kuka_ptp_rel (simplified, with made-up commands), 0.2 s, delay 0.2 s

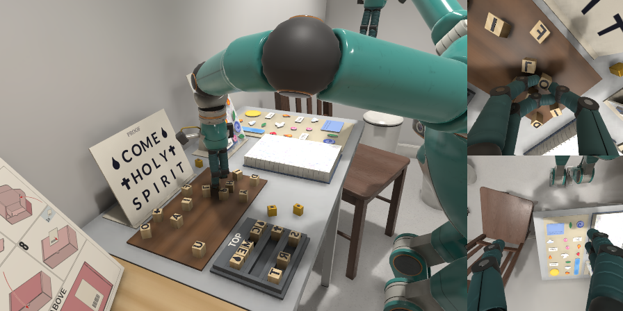R joints 154 90 -77 127 134 -104 -14, 328 -216 1043, 0 0 -100, 0 100 0, 126, tips 0 -75 146, 12 74 147, -12 74 147. L joints 136 76 -113 95 -71 71 -10, 556 285 812, 0 0 -100, 65 -76 0, 0, tips 0 13 146, 12 -16 147, -12 9 131. Torso joints 329. Base. Camera 195 842 1223, 43 -77 -47, -88 -47 -4

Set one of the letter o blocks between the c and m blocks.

R: PTP_REL {A1 -0.11, A2 0.02, A3 -0.06, A4 0.08, A5 -0.08, A6 0.11, A7 -0.03}
L: PTP_REL {A1 2.34, A2 0.37, A3 -0.66, A4 -0.27, A5 1.27, A6 1.61, A7 -0.60}
